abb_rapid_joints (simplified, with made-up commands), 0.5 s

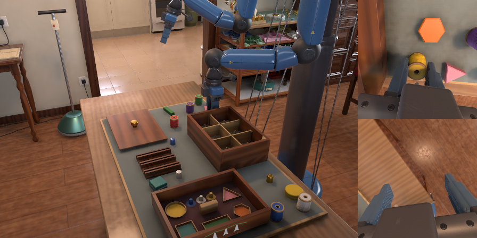R joints 18 2 121 0 -103 0, 471 -343 1022, 32 -10 -94, -31 -95 0, 94. L joints -21 -8 97 0 -89 26, 366 109 828, 1 0 -100, 9 -100 0, 32. Torso joints 792. Base. Camera 726 1176 1436, -18 -85 -50, -98 21 -2
T_ROB_R: MoveAbsJ [18.0,1.7,120.6,-0.1,-102.6,-0.2], v10, fine, tool0;
T_ROB_R: g_MoveTo 94.0;
T_ROB_L: MoveAbsJ [-20.7,-7.8,97.4,-0.3,-89.2,25.7], v10, fine, tool0;
T_ROB_L: g_MoveTo 32.5;
Set_torso [791.5];
Set_base [0.0,0.0,0.0];

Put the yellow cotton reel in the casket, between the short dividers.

T_ROB_L: MoveAbsJ [-18.4,-9.1,109.0,-0.3,-99.6,23.8], v150, fine, tool0;
T_ROB_L: g_MoveTo 27.6;
Set_base [0.1,0.0,0.0];
